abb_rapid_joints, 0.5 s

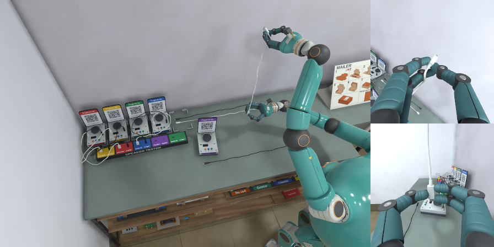R joints 70 28 -30 76 -64 33 -154, 643 86 248, 33 94 5, 94 -33 1, 9, tips 0 -15 129, 12 11 130, -12 11 130. L joints 151 41 -66 50 -120 74 -23, 652 79 751, 98 -4 -20, 6 -89 45, 0, tips 0 5 143, 12 -11 147, -12 0 141. Torso joints 436. Base. Camera 83 878 1388, 49 -33 -80, -57 -82 -1
T_ROB_R: MoveAbsJ [69.7,27.5,-30.3,76.0,-64.2,33.2,-153.7], vmax, fine, tool0;
T_ROB_R: g_MoveTo 8.5;
T_ROB_R: Set_thumb [0.0,-14.8,128.6];
T_ROB_R: Set_index [11.5,10.9,130.0];
T_ROB_R: Set_middle [-11.5,10.8,130.0];
T_ROB_L: MoveAbsJ [150.5,41.5,-66.4,50.3,-120.1,73.7,-22.9], vmax, fine, tool0;
T_ROB_L: g_MoveTo 0.0;
T_ROB_L: Set_thumb [0.0,4.8,143.1];
T_ROB_L: Set_index [11.5,-10.5,147.1];
T_ROB_L: Set_middle [-11.5,0.3,141.4];
Set_torso [436.5];
Set_base [0.0,0.0,0.0];

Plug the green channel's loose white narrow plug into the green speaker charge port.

T_ROB_R: MoveAbsJ [70.9,28.5,-30.8,76.8,-64.7,32.7,-151.4], vmax, fine, tool0;
T_ROB_R: g_MoveTo 0.0;
T_ROB_R: Set_thumb [0.0,-10.4,126.1];
T_ROB_R: Set_index [11.5,6.9,129.1];
T_ROB_R: Set_middle [-11.5,6.8,129.2];
T_ROB_L: g_MoveTo 0.2;
T_ROB_L: Set_thumb [0.0,-20.0,126.2];
T_ROB_L: Set_index [11.5,16.1,133.0];
T_ROB_L: Set_middle [-11.5,10.9,135.2];
Set_base [0.0,0.1,0.0];
